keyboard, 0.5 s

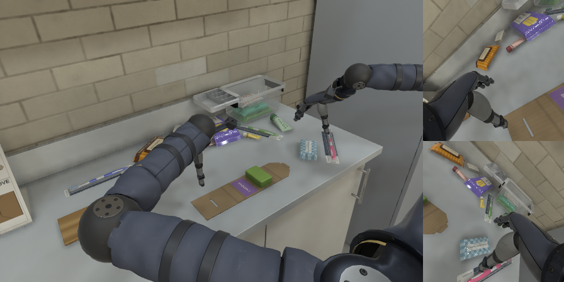R 309 486 871, -4 100 4, -63 -6 78, 96, tips 15 -12 123, 21 106 124, 4 106 125, -13 107 122, -28 104 102. L -90 520 681, 0 100 0, 55 0 -84, 94, tips 15 8 124, 21 -100 126, 4 -101 125, -13 -102 121, -28 -101 104. Base. Camera 600, -3 52 85, 100 6 0

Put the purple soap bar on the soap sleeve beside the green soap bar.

L> a109 f2 s26 x1
